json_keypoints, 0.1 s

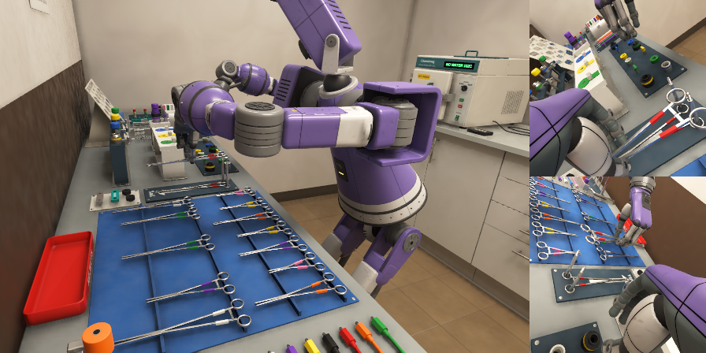R 298 -437 167, 0 0 -100, 71 70 0, 28, tips 15 25 125, 24 68 125, 6 68 125, -10 40 66. L 443 -208 134, -1 1 -100, 1 100 1, 12, tips 15 -31 124, 23 -59 125, 6 -57 125, -10 -42 56. Base. Camera 620 762 462, -37 -85 -37, -92 39 3
{"right": {"points": [298.5, -436.8, 286.8, 281.2, -453.4, 166.8, 315.7, -419.6, 166.8], "thumb": [14.8, 24.9, 124.5], "index": [23.6, 68.4, 125.2], "middle": [6.0, 67.8, 125.3], "ring": [-10.0, 40.3, 66.0]}, "left": {"points": [443.5, -209.2, 254.1, 443.0, -192.4, 134.2, 442.6, -224.5, 134.0], "thumb": [14.9, -31.2, 124.3], "index": [23.3, -59.4, 124.9], "middle": [6.1, -57.0, 125.1], "ring": [-10.0, -42.3, 55.8]}, "base": [0.0, 0.0, 0.000]}

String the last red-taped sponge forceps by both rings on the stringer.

{"right": {"points": [298.4, -436.8, 287.2, 281.2, -453.3, 167.1, 315.7, -419.5, 167.2], "thumb": [14.8, 24.7, 124.3], "index": [23.7, 67.9, 125.4], "middle": [6.0, 68.0, 125.4], "ring": [-10.0, 40.3, 66.3]}, "left": {"points": [427.6, -254.6, 253.1, 427.5, -244.4, 133.2, 427.2, -264.4, 133.1], "thumb": [15.8, -41.9, 121.6], "index": [22.6, -54.8, 123.5], "middle": [5.5, -51.9, 123.2], "ring": [-10.0, -43.3, 55.8]}, "base": [0.0, 0.1, 0.000]}
